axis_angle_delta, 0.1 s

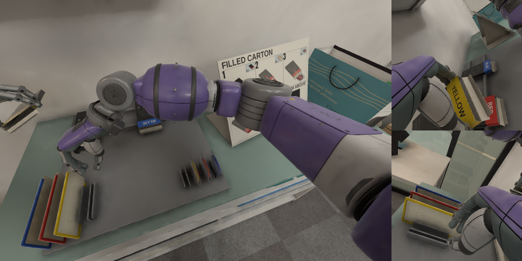R 431 167 130, -20 16 -97, 13 98 14, 14, tips 15 33 124, 24 61 125, 6 61 125, -10 40 66. L 622 332 190, 11 -32 -94, -32 88 -34, 85, tips 15 2 125, 23 -99 126, 7 -97 125, -10 -43 56. Base. Head -19 49. Camera 167 -25 489, 62 -21 -76, -32 -95 0

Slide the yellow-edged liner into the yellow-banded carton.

right gripper: 1.4; thumb: 0.0 0.0 0.0; middle: 0.0 0.0 0.0; ring: 0.0 0.0 0.0
left position: 0.0 0.0 0.0; gripper: 7.0; thumb: 0.0 -0.7 0.1; index: 0.0 0.3 0.1; middle: 0.0 0.3 0.0; ring: 0.0 0.0 0.0
base: 0.0 2.6 0.0
